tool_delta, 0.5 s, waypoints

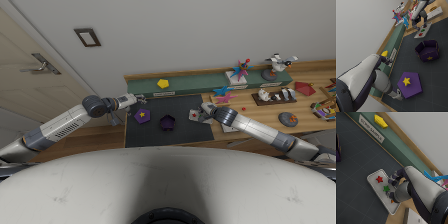R 214 631 311, 0 100 3, -21 -3 98, 23, tips 15 28 124, 24 66 126, 6 66 126, -10 40 66, -21 39 60. L -174 555 316, 18 97 16, -73 24 -64, 96, tips 15 12 123, 23 -105 125, 6 -106 125, -9 -40 66, -21 -39 59. Base. Head 0 62. Camera 671, 0 89 46, 100 0 0

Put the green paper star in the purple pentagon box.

R500498522500500499501t500499500i500500500m500500500r500500500l500500500 Lt500500500i500499500r500501499l500500500 B500500500
